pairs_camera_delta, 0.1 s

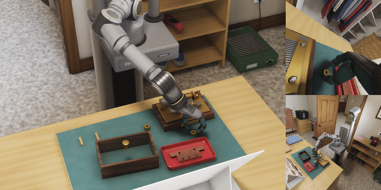R 179 116 1672, 3 76 65, 94 19 -28, 30, tips 13 18 105, 20 60 106, 6 60 106. Base. Camera 1221, -3 -76 -65

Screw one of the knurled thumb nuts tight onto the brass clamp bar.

position x=+0 y=+3 z=+3 rotation rx=+0.1 ry=-0.1 rz=-0.1 grip=+1 thumb thumb_x=+0 thumb_y=+0 thumb_z=+0 index index_x=+0 index_y=+0 index_z=+0 middle middle_x=+0 middle_y=+0 middle_z=+0 | base forward=+0 left=+0 turn_left=+0.0
